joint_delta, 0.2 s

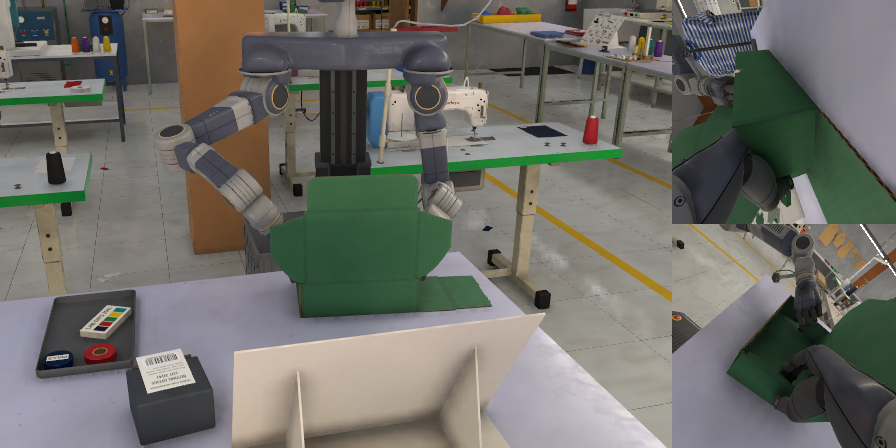R joints 38 74 -89 68 111 -69 -75, 523 -120 58, 4 3 -100, -11 99 2, 16, tips 15 33 124, 24 64 126, 6 64 125, -10 41 65, -21 39 57. L joints 84 9 -89 103 46 -46 -109, 532 121 40, 85 9 -51, -10 99 0, 0, tips 18 -40 106, 20 -53 108, 6 -45 63, -10 -43 56, -22 -42 51. Torso joints 648. Base. Camera 1942 -94 732, -93 3 -36, 4 100 0

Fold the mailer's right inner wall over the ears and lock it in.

R499492501492501498492496t500502499i500497499m500498499r500499501l500500502 L533497464474540543429500t502484489i502515489m500501500r500501500l501501500 T499 B500500500
